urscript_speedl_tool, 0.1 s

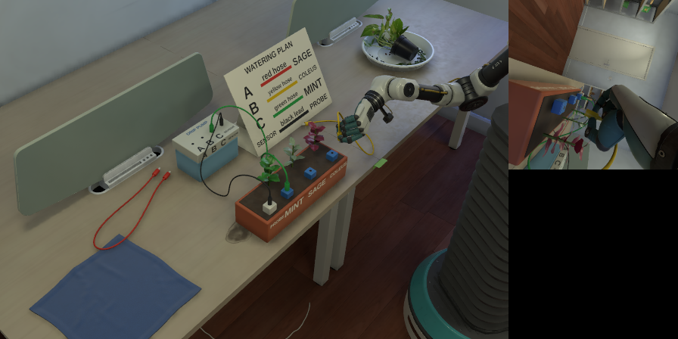R 244 1116 1370, -90 42 -11, 10 -6 -99, 2, tips 18 34 105, 18 58 108, 7 45 62, -10 43 56, -22 42 51. Base. Camera 1296, 0 68 74, 100 0 0

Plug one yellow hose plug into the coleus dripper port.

speedl(in_tool([0.046, 0.015, 0.053, -0.14, -0.24, -0.22]), a=5)
rq_move(255)
set_thumb([-0.009, -0.020, 0.001])
set_index([-0.010, 0.020, 0.011])
set_middle([0.000, 0.000, 0.000])
set_ring([0.000, 0.000, 0.000])
set_little([0.000, 0.000, 0.000])
set_base([0.000, 0.000, 0.00])
